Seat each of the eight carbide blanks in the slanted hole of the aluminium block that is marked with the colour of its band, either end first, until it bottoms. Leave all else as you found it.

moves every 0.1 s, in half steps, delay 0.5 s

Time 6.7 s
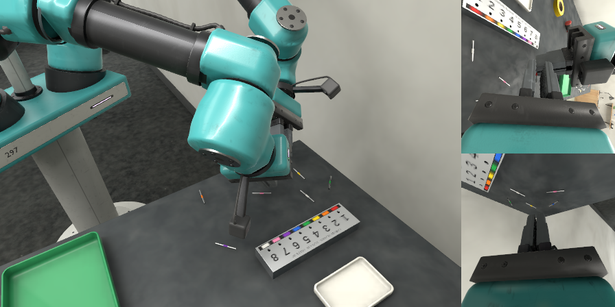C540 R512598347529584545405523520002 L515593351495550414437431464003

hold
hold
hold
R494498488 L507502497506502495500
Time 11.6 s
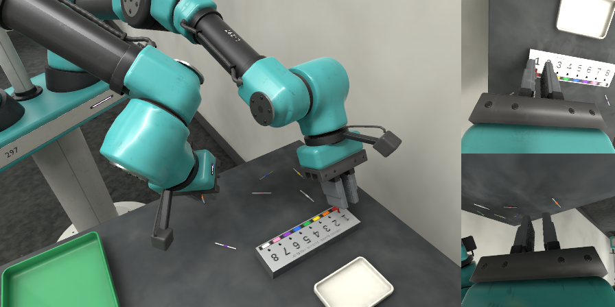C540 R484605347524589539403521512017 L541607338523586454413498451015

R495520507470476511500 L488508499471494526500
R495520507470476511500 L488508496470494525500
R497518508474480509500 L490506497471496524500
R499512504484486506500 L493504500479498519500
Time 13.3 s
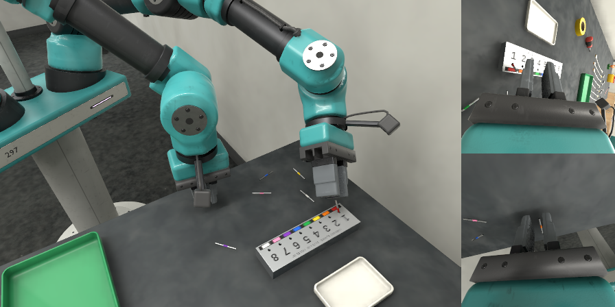C540 R482616351501600498406500467017 L536604338497558419431440459017

R500502500500500500483
hold
hold
hold
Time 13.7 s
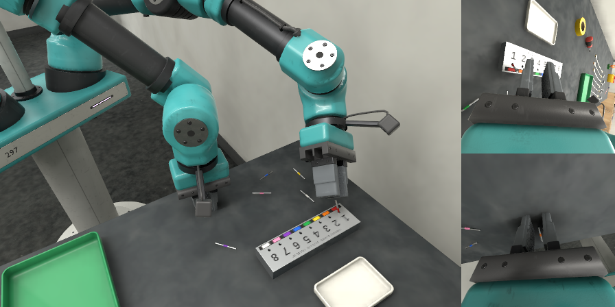C540 R482620351501600498406500467017 L536604337497558419431440459017

hold
hold
R504476498508506499500 L489492512499500502500
R511450498516514494500 L477482525498500503500
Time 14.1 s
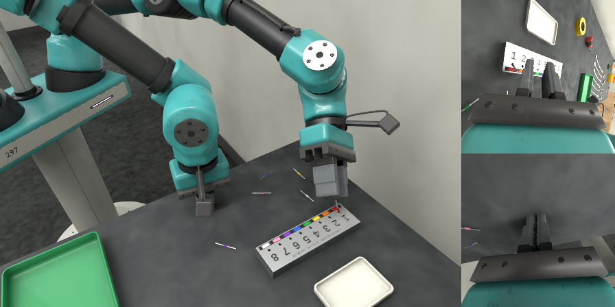C540 R482620351501600498406500467003 L536604338497558419431440459017

R524434497523520492500 L471472538496500502500
R540438496527522492500 L466470544496500502500
R553444494529524491500 L465466549498500503500
R563454494530524489500 L466466552497500505500
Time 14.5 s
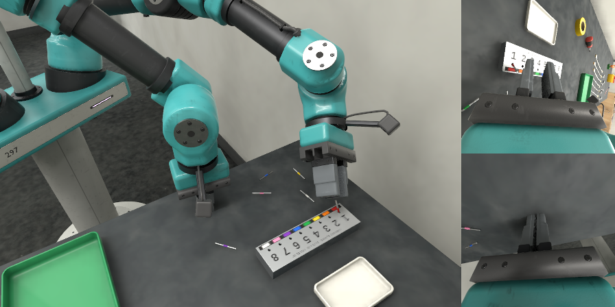C540 R482618351501600501405501469002 L535604338497558419431440460017

R568464494530524489500 L466466552497500505500
R570474491529524491500 L462466549497500505500
R569484490529526491500 L458468541494500505500
R561492490527524490500 L458476531494500505500
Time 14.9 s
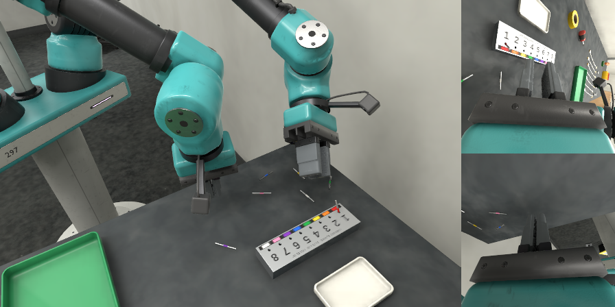C540 R489606350508598516402511483002 L529598346496556417432438461017

R546496491521518491500 L469490510497500505500
R528498495515512493500 L484504488497502505500
R512500496507506497500 L493508485
R504500498503502500500
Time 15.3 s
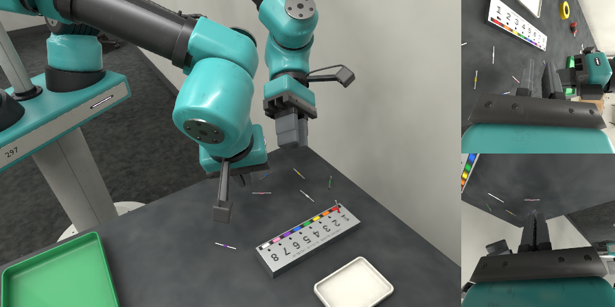C540 R503599348519592535402519505002 L521590357495553415435434462017

hold
hold
L501506488501498498500
L500512476
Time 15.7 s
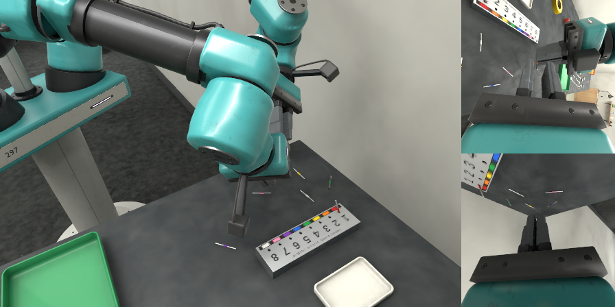C540 R512598347529585545405522520002 L515589358493550414437431465017

L496516470
L497516476
L500512483
L500506490
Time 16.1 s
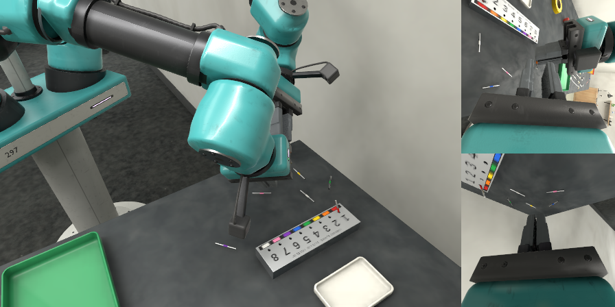C540 R512598347529584545405522520002 L515590357494550414437431464017

hold
hold
L500500500500500500483
hold
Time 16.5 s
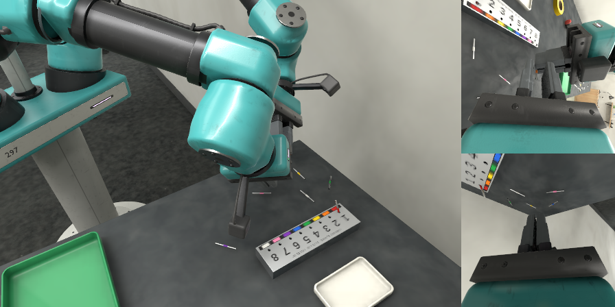C540 R512598347529584545405522520002 L515592352494551414437431464017

hold
hold
hold
hold
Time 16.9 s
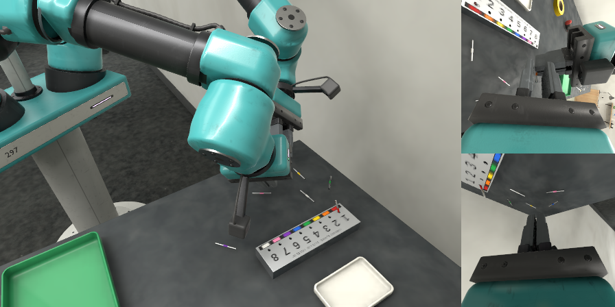C540 R512598347529584545405522520002 L515593351494551414437431464017

R500500500500500500515
hold
hold
hold
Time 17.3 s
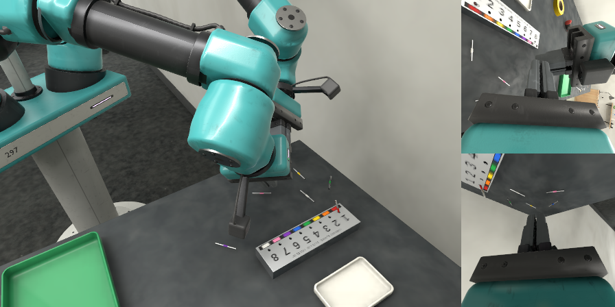C540 R512598347529584545405522520002 L515593351494550414437431464002

R498500496499502502500 L503500500503500500500
R489496477498506503500 L513502492513502489500
R474494457495510507500 L524506483522506479500
R443500452492516511500 L532510476529506474500
R417510465490520515500 L541514477530504475500
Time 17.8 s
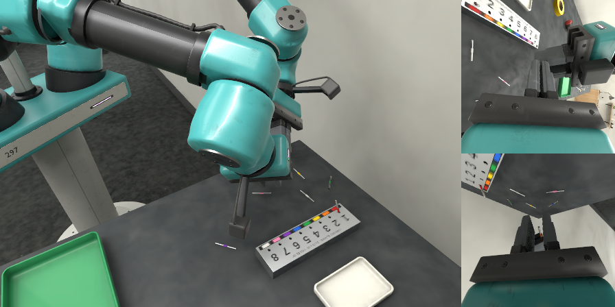C540 R512598347529584545405522520017 L515593351494551414437431464002

R402516487490522515500 L543518474530504475500
R399524507490522515500 L546522474530504472500
R398526516488520514500 L544526472530504472500
R404524518491518513500 L541530473529504474500
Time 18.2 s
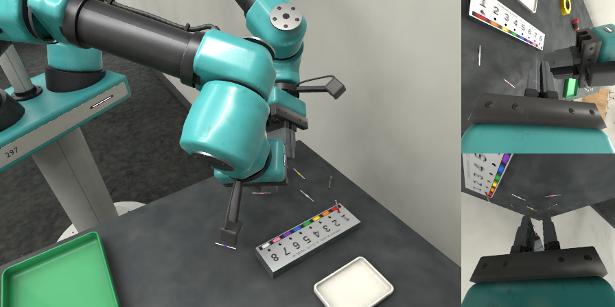C540 R508597340529587541405519525017 L518594349497560420429442459002

R424518510492514511500 L537534472530504472500
R452510502494510508500 L531534478527504472500
R476506500 L520528482521502478500
R493502500 L511518488513502485500
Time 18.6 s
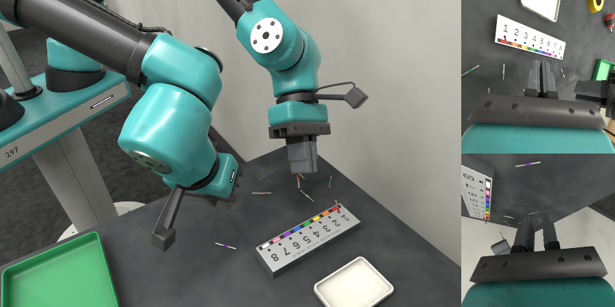C540 R487602338525592530409512539017 L528598343507576436419467452002

L505510493507500493500
hold
hold
hold
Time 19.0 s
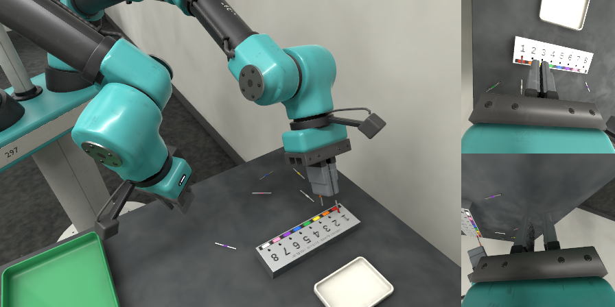C540 R472605340521595523412508548017 L535605338520585452413493451002

L502502497500502500500
L503506495502502501500
L503508495
L502506497
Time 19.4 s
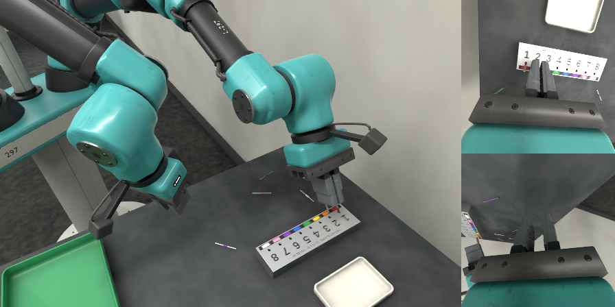C540 R472605340521595523412508548017 L536607337524586456413500451002

L501508498
L500506500
L501504498
L501502498
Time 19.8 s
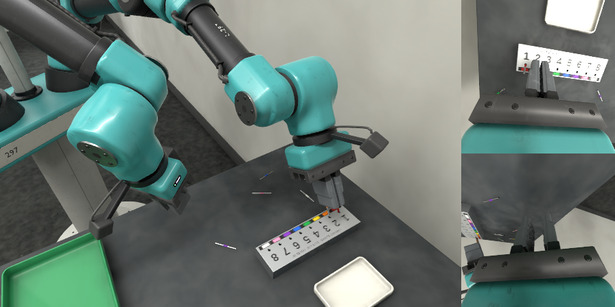C540 R472605340521595523412508547017 L536608336524587456412500452002

hold
L500500500
hold
hold
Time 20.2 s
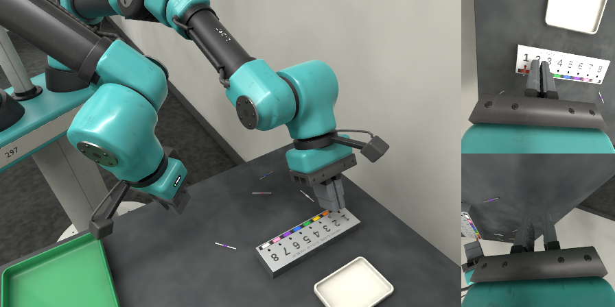C540 R472605340521595523412508547017 L537609336524587456412500452002

L502506497
L503514492
L503516492
L503510495
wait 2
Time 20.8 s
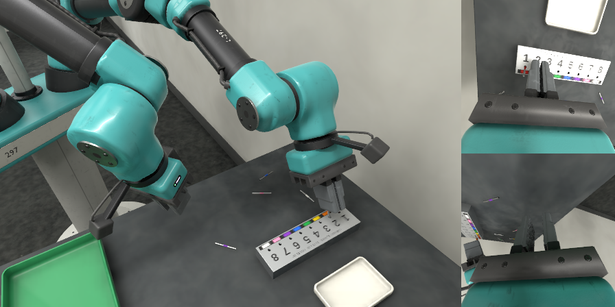C540 R472605340521595523412508547017 L537610336524587456412500452002

L500502500500500500511
hold
hold
hold
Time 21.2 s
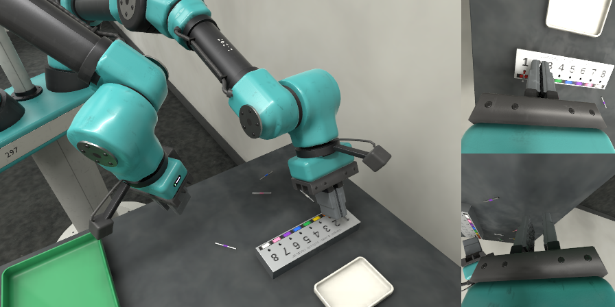C540 R472605340521595523412508547017 L537612335523587456412500452002

R503500502500502500500 L500496500
R518500513498506503500 L498478503
R536500525494510508500 L498458513497500500504
R554498538492514511500 L513448534487498511500
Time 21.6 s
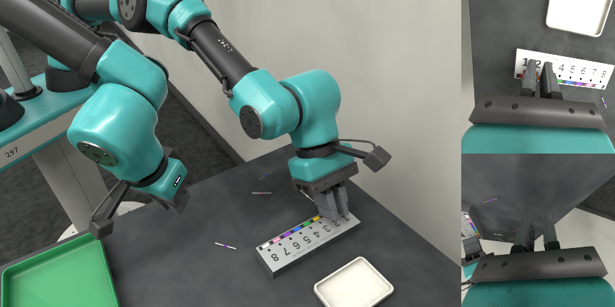C540 R472605340521595523412508547017 L537612335523587457412499452013

R565496546491518513500 L531450556478496521500
R572496551491520513500 L545462571471494526500
R570498550489520512500 L549476579470494525500
R568504549489520512500 L552490586470496525500
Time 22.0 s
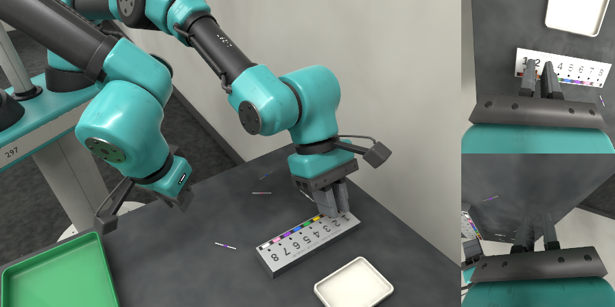C540 R475605342520596521414507550017 L537609335523587456412499452017

R570512550491522513500 L553490587471496526500
R565526544490522515500 L545492571477496523500
R555536539488522514500 L533490553481496516500
R539536528490518510500 L518496530489498509500
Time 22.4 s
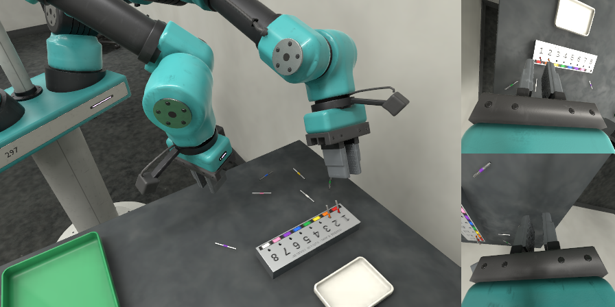C540 R489604352513598512421503561017 L544600348513581443416478450017

R523530516494512508500
R511518505 L500500500
hold
hold
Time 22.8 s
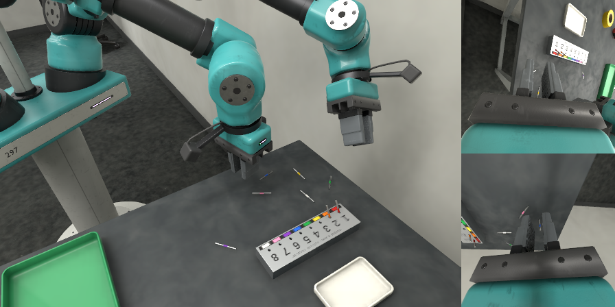C540 R504608362503600503432500573017 L555598364503569428423455454017

hold
R498516503
R499530504
R500532503
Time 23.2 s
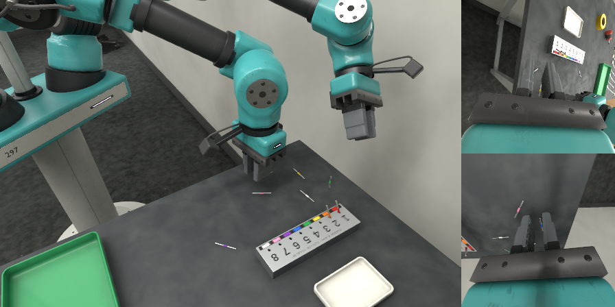C540 R508614366498600499438500578017 L556597367501567426425452455017

R500522500
R500512500
R500506500
R500504500
R500504500500500500483
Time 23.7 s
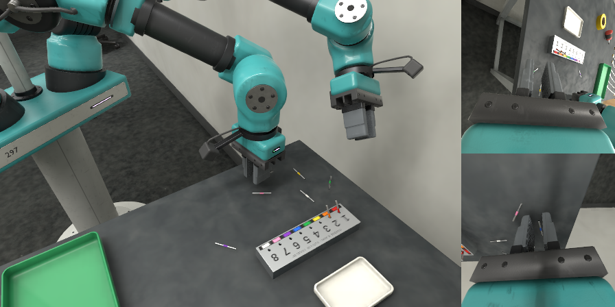C540 R508618366498600499438500578017 L556597367501567426425452455017

hold
hold
hold
hold
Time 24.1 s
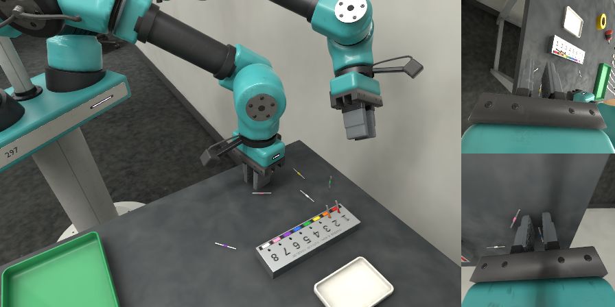C540 R508620366499600499438500578017 L556597367501567426425452455017

hold
hold
hold
R500476500505486493500
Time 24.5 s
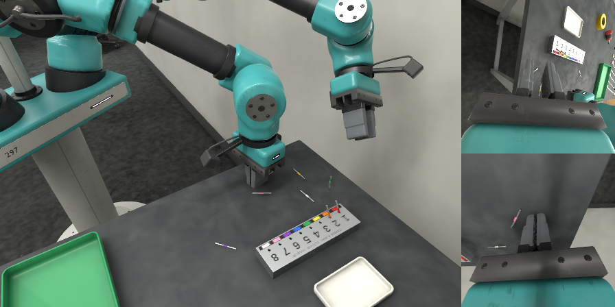C540 R508620366499600499438500578002 L556597367501567426425452455017

R501448496510474485500
R502436487516472482500
R505444479517472480500 L496500499
R509452474515470479500 L475494497498500503500
R508460471514470480500 L449486496493500507500
R508466469516470482500 L424476497490498507500
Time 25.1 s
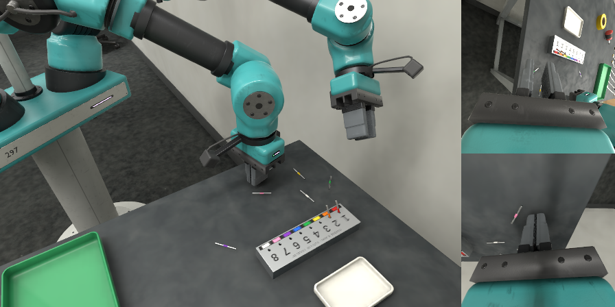C540 R508615366504600503431501572002 L556597367501567426425452455017

R508474464517470480500 L407470500489498509500
R509480463515470479500 L398466499489498512500
R508484464514470480500 L399470494489498512500
R507488466514470480500 L402478482486498512500
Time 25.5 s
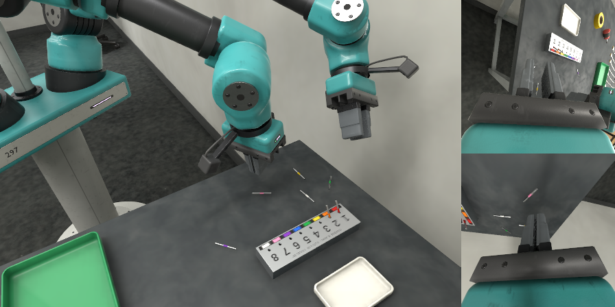C540 R510604360517597516417505555002 L550596366500565424426449456017

R505494465514472480500 L409488470485500514500
R505498476512478484500 L439502464487500511500
R503498485510486490500 L473510466493500507500
R502500494503492495500 L492510480497500505500
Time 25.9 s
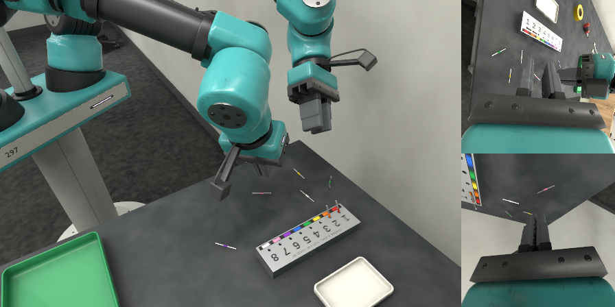C540 R511599353526591532408514536002 L529589366497558419431440459017

L497504493
R500500500500500500500
hold
L501500498
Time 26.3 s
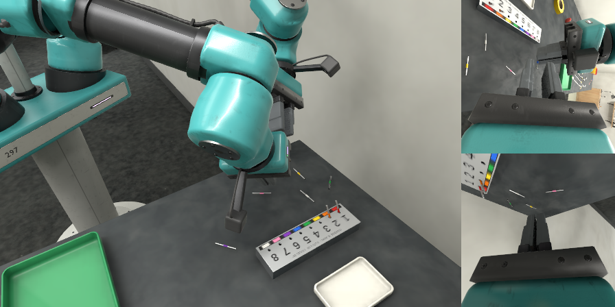C540 R512598347529585543405522522002 L516588360494551414436432464017

L500506490
L497512480
L497514476498498499500
L500514476
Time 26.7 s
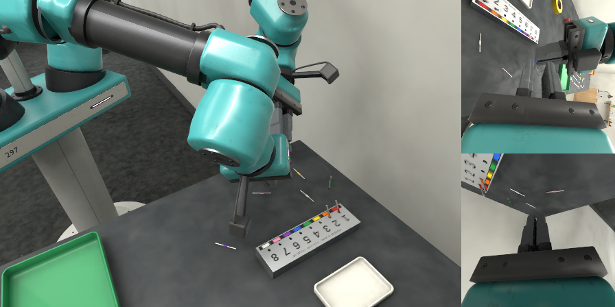C540 R512598347529584545405523520002 L515589358494550414437431464017

L500512483500500500500
L500506490
L501502496
hold
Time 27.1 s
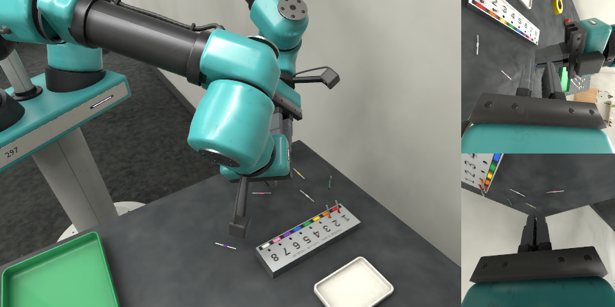C540 R512598347529584545405523520002 L515591354494550414437431464017

hold
L500500500500500500483
hold
hold
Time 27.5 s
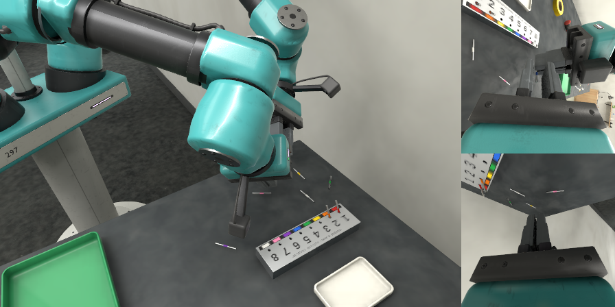C540 R512598347529584545405523520002 L515593352494550414437431464017

hold
R500500500500500500515
hold
hold
hold
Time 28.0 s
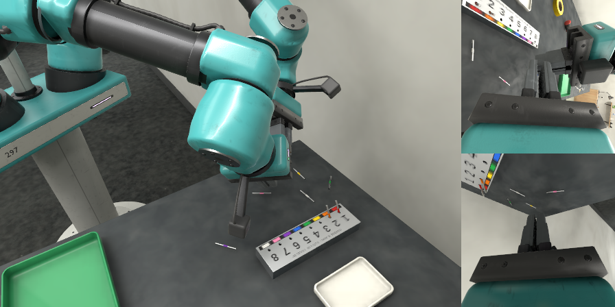C540 R512598347529584545405523520002 L515593352494550414437431464003

R497498493499498502500 L500500497502500497500
R488494465493486500500 L502504487513502489500
R475492435487472498500 L506506475524504480500
R468494428484466498500 L508510464529506476500
